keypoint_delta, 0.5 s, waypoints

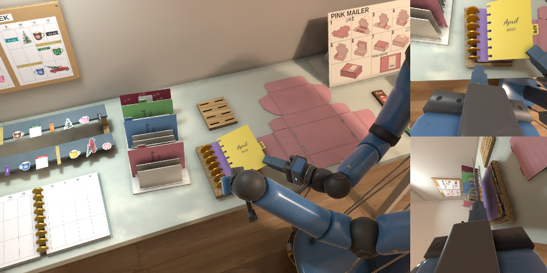R 230 942 696, -82 20 54, 30 95 11, 1. L 111 927 600, -9 82 56, 99 0 17, 0. Base. Camera 1035, 2 77 64, 100 -3 0

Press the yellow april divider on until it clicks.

R488512495502505500499497499 L502501538503502499495501498 B501500500
